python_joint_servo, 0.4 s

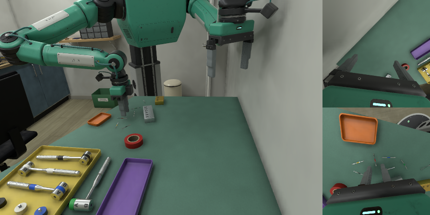R joints 40 69 -71 131 58 -81 9, 371 -304 34, 1 0 -100, -80 60 -1, 27. L joints 68 -14 -36 54 31 -116 41, 701 -75 240, 0 0 -100, 0 -100 0, 110. Torso joints 754. Camera 1107 -484 401, -81 38 -44, 46 89 -7
right.servo_j([0.705, 1.196, -1.237, 2.291, 1.016, -1.411, 0.163])
right.gripper.move(0.027)
left.servo_j([1.189, -0.236, -0.624, 0.939, 0.550, -2.021, 0.723])
left.gripper.move(0.110)
torso.move(0.754)

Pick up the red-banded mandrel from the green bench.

right.servo_j([0.681, 1.185, -1.250, 2.265, 0.985, -1.384, 0.158])
right.gripper.move(0.010)
